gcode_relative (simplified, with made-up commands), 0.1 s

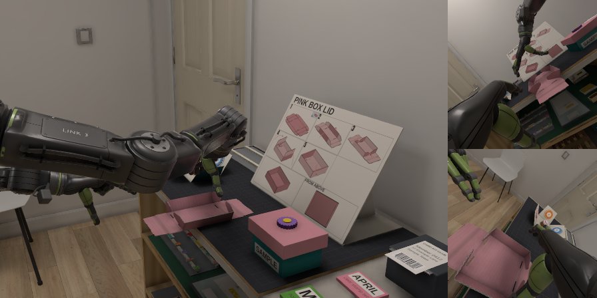R 573 4 890, 0 0 -100, 1 100 0, 96, tips 15 -36 106, 21 130 107, 4 131 108, -12 131 104, -30 123 86. L 349 77 857, 56 0 -83, -83 1 -56, 96, tips 15 12 123, 24 -106 124, 7 -106 125, -10 -40 66, -21 -39 59. Base. Camera 118 -986 1362, 43 84 -32, 89 -46 0

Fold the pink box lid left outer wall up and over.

T1 G91 G1 X-0.1 Y0.0 Z-7.2
